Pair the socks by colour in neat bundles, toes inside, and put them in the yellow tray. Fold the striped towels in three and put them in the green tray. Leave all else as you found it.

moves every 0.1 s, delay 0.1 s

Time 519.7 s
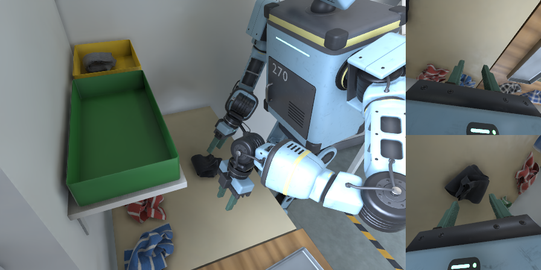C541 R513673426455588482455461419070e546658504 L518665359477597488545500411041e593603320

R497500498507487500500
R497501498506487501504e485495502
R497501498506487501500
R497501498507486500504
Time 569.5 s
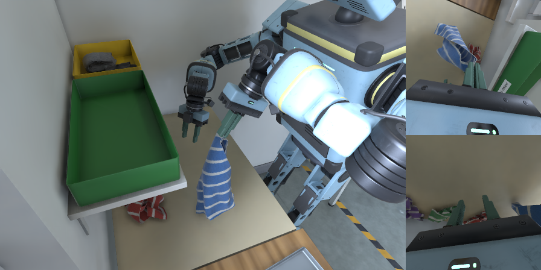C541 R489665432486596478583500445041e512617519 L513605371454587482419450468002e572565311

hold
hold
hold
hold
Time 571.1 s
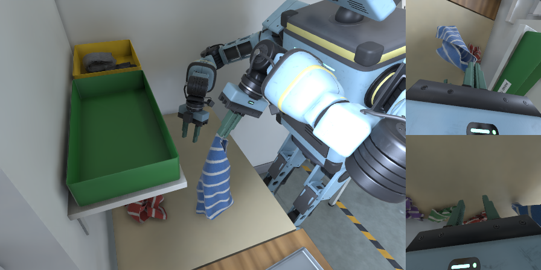C541 R489665432486596478583500445041e512617519 L513605371454587482419450468002e572565311

hold
hold
hold
hold
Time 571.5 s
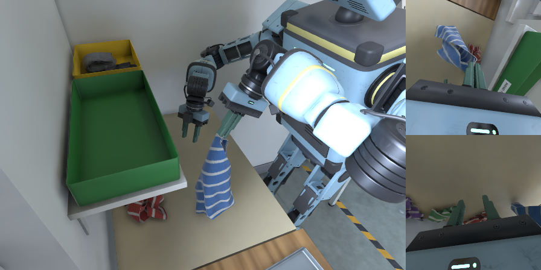C541 R489665432486596478583500445041e512617519 L513605371454587482419450468002e572565311

hold
hold
hold
hold
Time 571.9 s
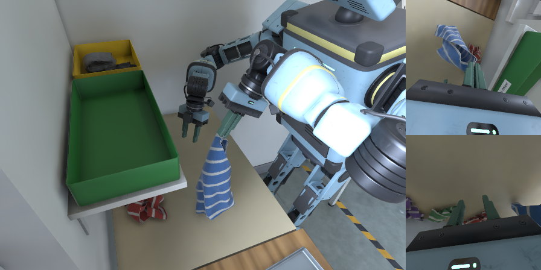C541 R489665432486596478583500445041e512617519 L513605371454587482419450468002e572565311

hold
hold
hold
L500500499497502500500
L499500498494503499500
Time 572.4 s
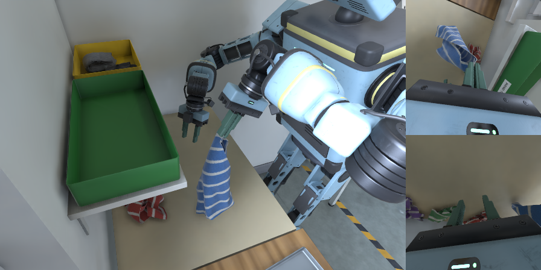C541 R489665432486596478583500445041e512617519 L513605371454587481419450469002e572565312

L499499498493505499500
L498499497492506499500
L498500496490507498500
L498500496489508498500
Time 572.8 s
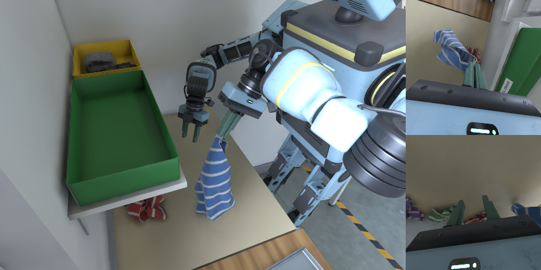C541 R489665432486596478583500445041e512616519 L512605370454585475416449481002e570563314

L498500496488508498500
L498499495487508498500
L497499495487509498500
L497499495486510498500
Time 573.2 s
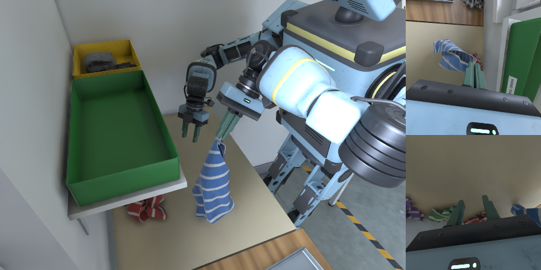C541 R489665432486596478583500445041e512616519 L512605368453581465413450501002e568560316

L497499495485510498500
L496499495485510498500e498489507
L496499495485511497500e499488507
L497499495485511497500e500483508
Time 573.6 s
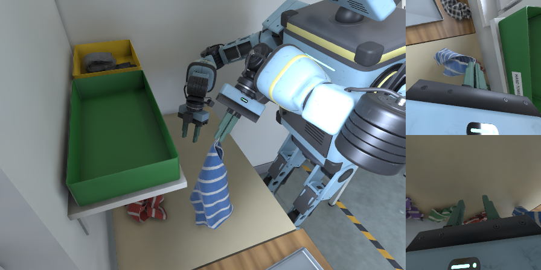C541 R489665432486596478583500445041e512616519 L510604366450574455413457525002e567556319

L497499495485510498500e500480509
L496498495486510498500e500484508
L496498496486510497500
L497499496486510497500
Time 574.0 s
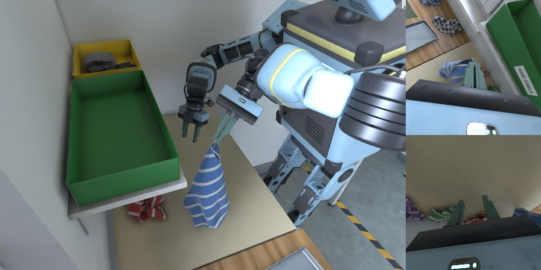C541 R489665432486596478583500445041e512617519 L508604363445565447418469547002e567549323

L497498496486509498500
L497499496487509498500
L497499497488508498500
L497499497489508498500
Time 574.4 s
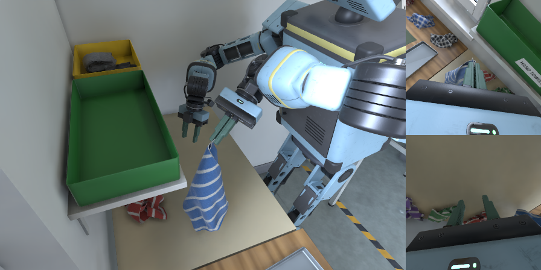C541 R489665432486596478583500445041e512617519 L507603362440556443424484563002e566547325

L497499497491507498500
L498499498492506499500
L498499498493505499500
L498499499494504499500
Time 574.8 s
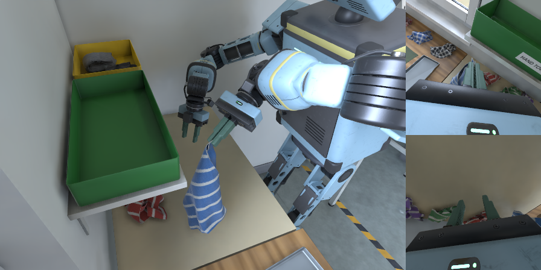C541 R489665432486596478583500445041e512617519 L506603361436549441431496572002e567545326

L499500499496503499500
hold
L500500500499501500500
hold
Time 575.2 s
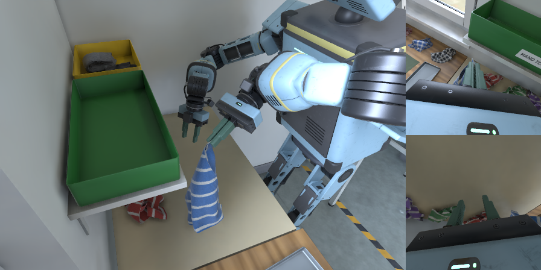C541 R489665432486596478583500445041e512617519 L505602360434547441433500574002e567545326

L500500500500500500500
hold
hold
hold
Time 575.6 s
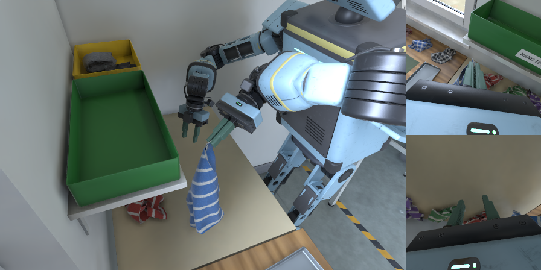C541 R489665432486596478583500445041e512617519 L505602360434547441433500575002e567545326

hold
hold
hold
hold
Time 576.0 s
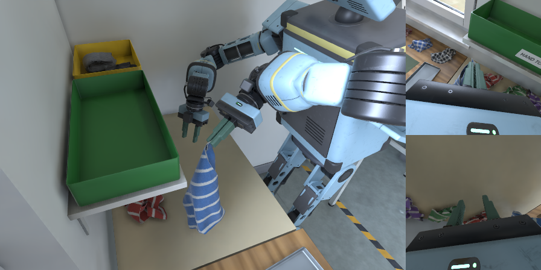C541 R489665432486596478583500445041e512617519 L505602360434547441433500575002e567545326

hold
hold
hold
hold
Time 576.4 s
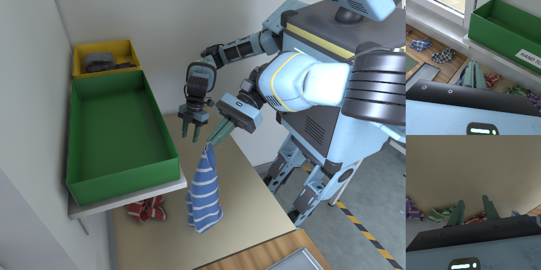C541 R489665432486596478583500445041e512617519 L505602360434547441433500575002e567545326

hold
hold
hold
hold
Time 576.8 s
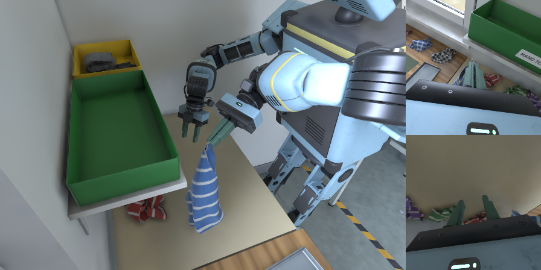C541 R489665432486596478583500445041e512617519 L505602360434547441433500575002e567545326

hold
hold
hold
hold
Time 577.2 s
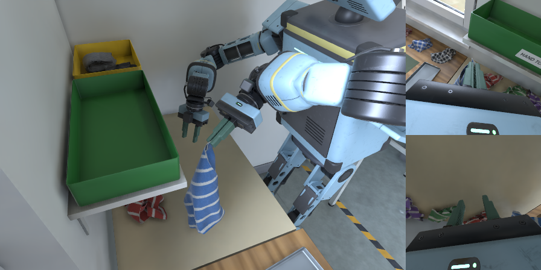C541 R489665432486596478583500445041e512617519 L505602360434547441433500575002e567545326

hold
hold
hold
hold
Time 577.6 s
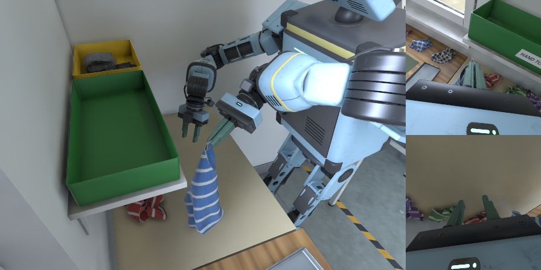C541 R489665432486596478583500445041e512617519 L505602360434547441433500575002e567545326

hold
hold
hold
R501500499501502499500 L501500500503498501500
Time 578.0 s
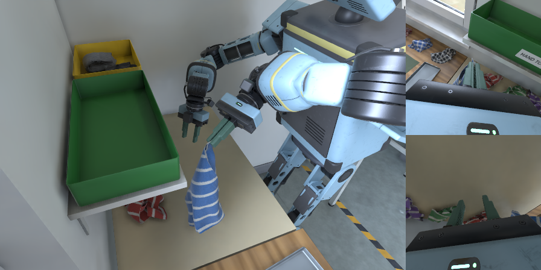C541 R489665432486596478583500445041e512617519 L505602360434547441433500575002e567545326

R501500497501505498500 L502499500506496502500
R501500496501508498500 L502500500509494502500
R502500496501510498500 L502500500510493502500
R502500495501510498500 L503499500511492503500
